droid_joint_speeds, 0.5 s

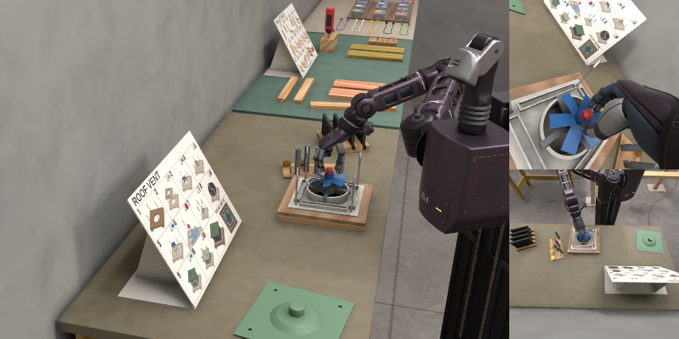R joints 69 142 -93 132 97 -33 -6, 183 -444 130, -3 3 -100, 99 -13 -3, 27, tips 13 20 105, 19 59 105, 5 59 105, -8 34 56, -18 33 50. Torso joints 672. Base. Camera 920 1179 951, -27 -86 -43, -96 29 2

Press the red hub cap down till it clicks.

[-0.07, -0.08, 0.15, 0.01, -0.11, 0.03, 0.21, 0.67, 0.000, 0.000, 0.000, 0.000, 0.000, 0.000, 0.000, 0.000, 0.000, 0.000, 0.000, 0.000, 0.000, 0.000, 0.000, 0.000, 0.000, 0.000, 0.000]
